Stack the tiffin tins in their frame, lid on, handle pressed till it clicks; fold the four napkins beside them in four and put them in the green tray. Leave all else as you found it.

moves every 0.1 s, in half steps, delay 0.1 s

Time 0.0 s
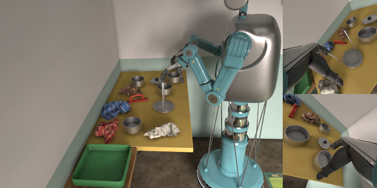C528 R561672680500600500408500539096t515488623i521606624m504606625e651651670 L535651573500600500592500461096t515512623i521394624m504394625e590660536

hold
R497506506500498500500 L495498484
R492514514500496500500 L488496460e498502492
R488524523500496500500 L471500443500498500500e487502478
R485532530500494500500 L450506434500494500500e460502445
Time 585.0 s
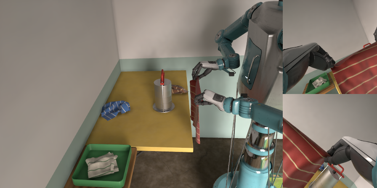C528 R563638551433574500426433500000t514538625i523549625m504547625e623609624 L554638487456565562572567482000t511457624i521453624m504449626e617605387

hold
hold
hold
hold
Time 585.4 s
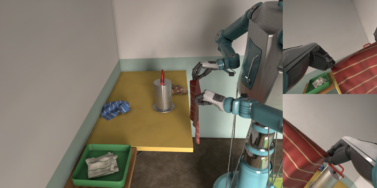C528 R563638551433574500426433500000t514538625i523549625m504547625e623609624 L554638487456565562572567482000t511457624i521453624m504449626e617605387

hold
hold
hold
hold
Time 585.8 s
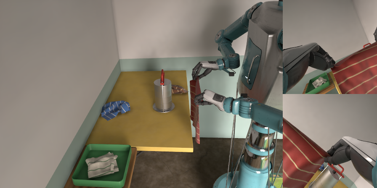C528 R563638551433574500426433500000t514538625i523549625m504547625e623609624 L554638487456565562572567482000t511457624i521453624m504449626e617605387

hold
hold
hold
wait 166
Le515508503
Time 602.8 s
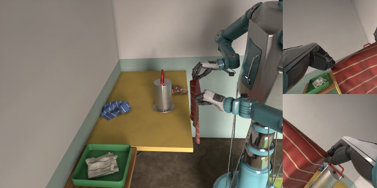C528 R563638551433574500426433500000t514538625i523549625m504547625e623609624 L554638487456565562572567482000t511457624i521453624m504449626e617605387

Le536520509
Le548528514
Le552532518
Le552532521
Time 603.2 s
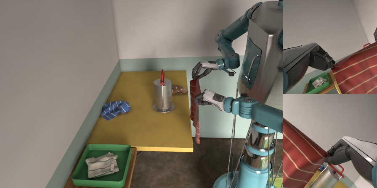C528 R563638551433574500426433500000t514538625i523549625m504547625e623609624 L554638487456565562572567482000t511457624i521453624m504449626e623608388

Le549530524
Le546526526
Le541524527
Le536522525
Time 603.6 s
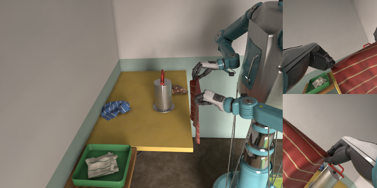C528 R563638551433574500426433500000t514538625i523549625m504547625e623609624 L554638487456565562572567482000t511457624i521453624m504449626e634614393

Le529518522
Le526516520
Le523514519
Le519512517
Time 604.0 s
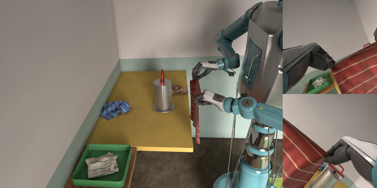C528 R563638551433574500426433500000t514538625i523549625m504547625e623609624 L554638487456565562572567482000t511457624i521453624m504449626e640619398

Le516510516
R504502500 L502502499
R511504498e499500498 L510504497e519502509
R515508498 L517508497e527500510
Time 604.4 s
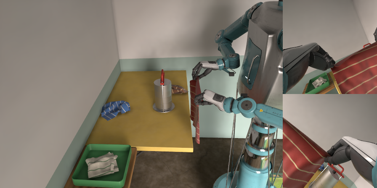C528 R563638551433574500426433500000t514538625i523549625m504547625e623609624 L554638487456564562572567482000t511457624i521453624m504449626e644621401

R517516497 L518516499
R515524498 L513524499
R507532500 L506532499
R500536500 L500536500
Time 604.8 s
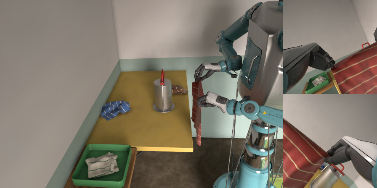C528 R566642551433574500426433500000t514538625i523549625m504547625e624610623 L558641486455564562572567482000t511457624i521453624m504449626e649621404

R498536501 L497536499
R489532502 L489534502
R474528504 L476528503
R462524506 L461522505
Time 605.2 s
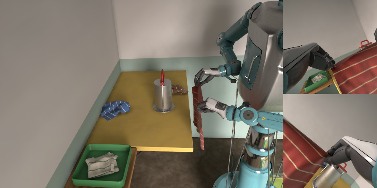C528 R566649551433574500426433500000t514538625i523549625m504547625e625612622 L557649486455564562572567482000t511457624i521453624m504449626e651623408

R455518506 L454516504
R453512507 L452514505
R453510507e476492495 L452512505
R453514507e475492494 L455514506
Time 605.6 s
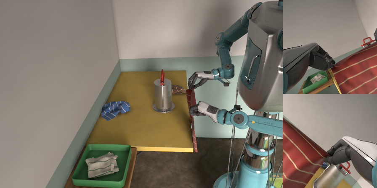C528 R557653552433574500426433500000t514538625i523549625m504547625e622612621 L548653487455564562572567482000t511457624i521453624m504449626e642627409

R455518506 L454518504
R457520507 L456520505
R457524507 L459522506
R459526506 L459526506
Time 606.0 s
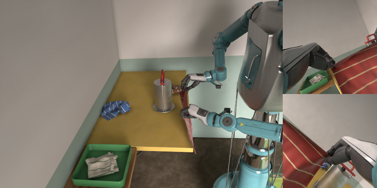C528 R547657554433574500426433500000t514538625i523549625m504547625e618611619 L538657489456564562572567482000t511457624i521453624m504449626e633629412

R461530505 L461530505
R464532505 L463532504
R466534506 L467536503
R470536504 L470538504
